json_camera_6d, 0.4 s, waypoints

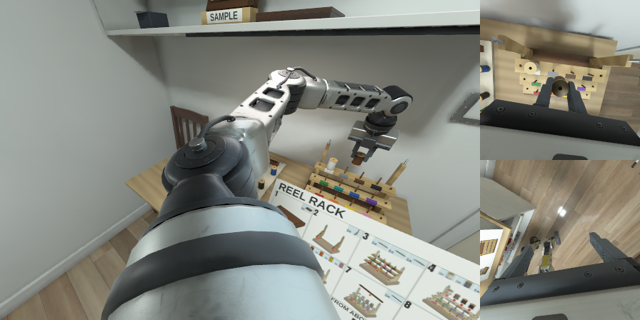R 395 440 -89, 0 80 60, 17 59 -79, 110. L 425 -15 566, 17 66 74, 76 39 -52, 28. Base. Head 80 37. Camera 561, 0 -80 -60
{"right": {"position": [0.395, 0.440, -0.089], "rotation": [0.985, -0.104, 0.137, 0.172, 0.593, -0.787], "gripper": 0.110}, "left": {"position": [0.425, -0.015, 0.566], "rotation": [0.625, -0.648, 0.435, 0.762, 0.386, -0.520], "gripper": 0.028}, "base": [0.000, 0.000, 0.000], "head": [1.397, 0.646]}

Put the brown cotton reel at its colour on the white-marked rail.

{"right": {"position": [0.395, 0.440, -0.089], "rotation": [0.985, -0.103, 0.137, 0.172, 0.593, -0.786], "gripper": 0.110}, "left": {"position": [0.466, 0.004, 0.572], "rotation": [0.559, -0.686, 0.466, 0.814, 0.347, -0.465], "gripper": 0.000}, "base": [0.000, 0.000, 0.000], "head": [1.395, 0.646]}
